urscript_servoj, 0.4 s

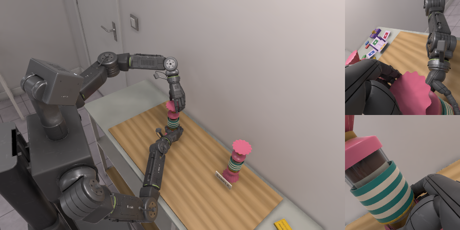R joints 32 4 -57 84 -15 -31 125, 566 163 78, 28 91 -30, 96 -29 0, 56, tips 13 8 105, 16 77 107, 4 75 105, -11 75 102, -23 76 91. L joints 102 39 -99 71 133 -76 -68, 569 163 235, 0 0 -100, 9 100 0, 73, tips 13 2 105, 17 -87 105, 3 -82 105, -11 -79 102, -23 -80 90. Torso joints 715. Base. Camera 134 -605 1016, 35 63 -69, 89 -45 4
servoj([0.5587, 0.0744, -0.9928, 1.4678, -0.2687, -0.5395, 2.1754]) # right
rq_move(79) # right
set_thumb([0.013, 0.008, 0.105]) # right
set_index([0.016, 0.077, 0.107]) # right
set_middle([0.004, 0.075, 0.105]) # right
set_ring([-0.011, 0.075, 0.102]) # right
set_little([-0.023, 0.076, 0.091]) # right
servoj([1.7737, 0.6832, -1.7316, 1.2341, 2.3213, -1.3231, -1.1894]) # left
rq_move(23) # left
set_thumb([0.013, 0.002, 0.105]) # left
set_index([0.017, -0.087, 0.105]) # left
set_middle([0.003, -0.082, 0.105]) # left
set_ring([-0.011, -0.079, 0.102]) # left
set_little([-0.023, -0.080, 0.090]) # left
set_torso([0.715])
set_base([0.000, 0.000, 0.0000])

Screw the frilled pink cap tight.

servoj([0.5658, 0.0813, -0.9999, 1.4679, -0.2543, -0.5326, 2.1718]) # right
rq_move(66) # right
set_thumb([0.013, 0.005, 0.105]) # right
set_index([0.016, 0.079, 0.107]) # right
set_middle([0.004, 0.079, 0.105]) # right
set_ring([-0.011, 0.077, 0.102]) # right
set_little([-0.023, 0.079, 0.090]) # right
servoj([1.7727, 0.6818, -1.7301, 1.2294, 2.3230, -1.3298, -1.1986]) # left
rq_move(6) # left
set_thumb([0.014, 0.005, 0.105]) # left
set_index([0.017, -0.091, 0.104]) # left
set_middle([0.003, -0.085, 0.105]) # left
set_ring([-0.010, -0.083, 0.102]) # left
set_little([-0.023, -0.081, 0.089]) # left
set_base([0.000, 0.000, -0.0001])
